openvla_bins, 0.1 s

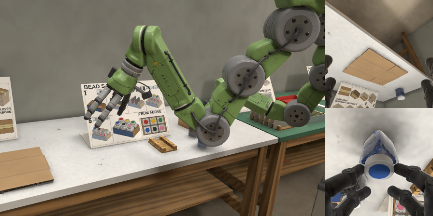R 187 99 1404, -33 78 54, -72 16 -68, 39, tips 19 -27 148, 18 29 148, -18 20 147, -18 -20 147. L -170 17 877, -52 80 31, -27 20 -94, 126, tips 18 74 147, 18 -74 147, -18 -74 147, -18 74 147. Base. Camera 594, 7 -95 -30

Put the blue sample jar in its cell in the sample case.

128 119 127 128 131 129 44 128 133 126 128 121 126 128 121 125 128 135 125 128 128 128 128 128 128 255 128 128 128 128 128 128 128 128 128 128 128 128 128 128 128
